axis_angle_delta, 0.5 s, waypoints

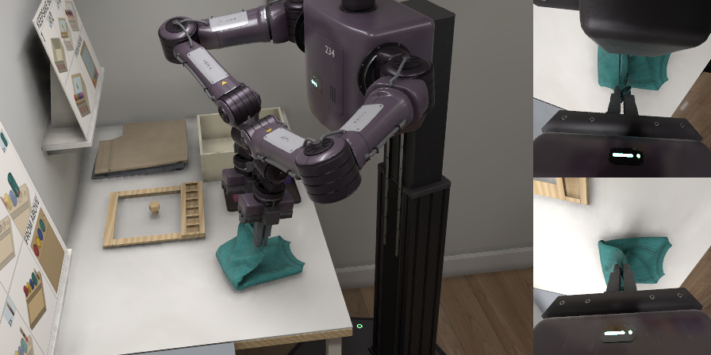R 334 -29 111, 15 9 -98, -99 6 -15, 5. L 339 71 111, 14 -11 -98, -99 6 -15, 5. Base. Camera 827 1320 1096, -32 -79 -52, -91 41 -5

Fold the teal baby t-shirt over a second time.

right position: -3.5 0.2 -2.1; rotation: -0.06 -1.00 0.01 3.9; gripper: 0.0
left position: -3.5 0.3 -2.0; rotation: -0.09 -1.00 0.01 3.8; gripper: 0.0
base: 0.0 0.0 0.0
